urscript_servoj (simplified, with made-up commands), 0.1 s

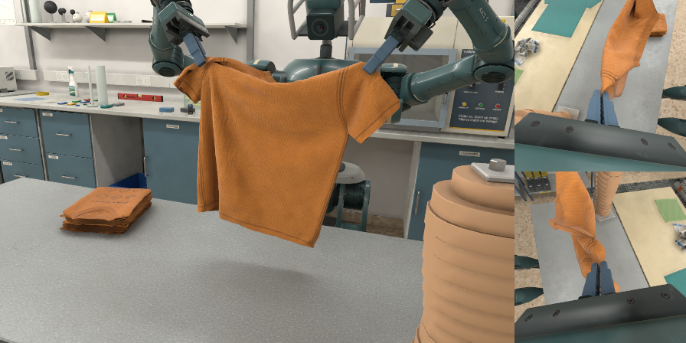R joints 110 45 -73 77 115 -86 -46, 538 -182 1281, 29 57 -77, 96 -13 26, 4. L joints 116 45 -84 78 121 -81 -47, 540 172 1279, 30 -57 -77, -95 -14 -27, 2. Torso joints 413. Base. Camera 1321 219 1302, -90 -31 -29, -33 94 2
right: servoj([1.9273, 0.7844, -1.2807, 1.3473, 2.0068, -1.5092, -0.7985])
right: rq_move(246)
left: servoj([2.0332, 0.7865, -1.4649, 1.3548, 2.1033, -1.4140, -0.8184])
left: rq_move(249)
set_torso([0.413])
set_base([0.000, 0.000, 0.0000])

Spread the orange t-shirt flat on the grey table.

right: servoj([1.9114, 0.7144, -1.2925, 1.1986, 1.9682, -1.4686, -0.9207])
right: rq_move(255)
left: servoj([2.0046, 0.7072, -1.4712, 1.2161, 2.0721, -1.3701, -0.9194])
left: rq_move(246)
set_torso([0.411])
